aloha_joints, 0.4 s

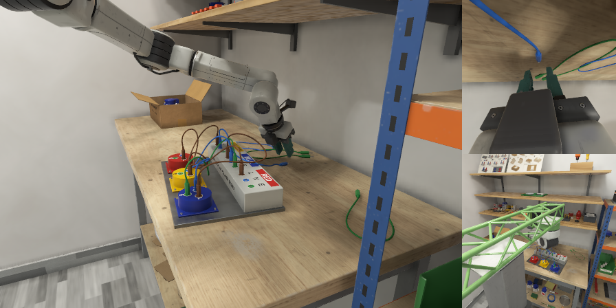R joints -60 71 102 76 -41 -57 112, 922 226 57, 48 31 -82, -54 84 0, 30. Torso joints 602. Base. Camera 489 -650 387, 26 91 -33, 96 -28 -1
[-1.042, 1.240, 1.782, 1.328, -0.714, -0.991, 1.960, 0.32, 0.602, 0.000, 0.000, 0.000]

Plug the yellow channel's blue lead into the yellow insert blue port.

[-1.060, 1.233, 1.798, 1.337, -0.713, -0.959, 1.987, 0.32, 0.602, 0.000, 0.000, 0.000]
